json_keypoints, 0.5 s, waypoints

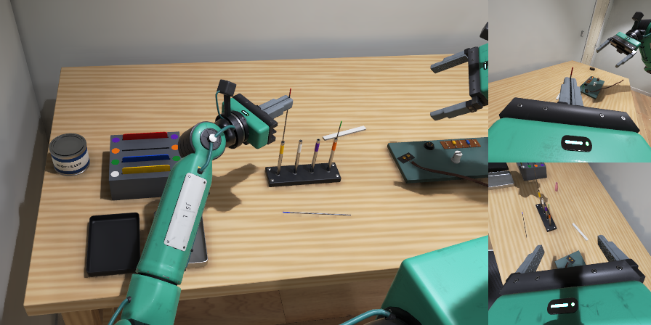R 595 -276 253, 53 50 -68, 83 -46 31, 110. L 673 28 225, 35 -94 0, -94 -35 0, 1. Camera -71 428 864, 66 -29 -70, -34 -94 6
{"right": {"points": [531.6, -336.4, 335.0, 541.3, -245.9, 233.2, 649.4, -306.3, 272.9]}, "left": {"points": [631.4, 140.6, 225.1, 663.0, 24.4, 225.0, 682.8, 31.6, 225.1]}}

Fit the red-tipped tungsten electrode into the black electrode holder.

{"right": {"points": [531.4, -336.1, 335.0, 541.2, -245.8, 233.2, 649.2, -306.1, 273.1]}, "left": {"points": [631.1, 140.6, 187.3, 663.1, 24.5, 187.1, 682.1, 31.5, 187.2]}}
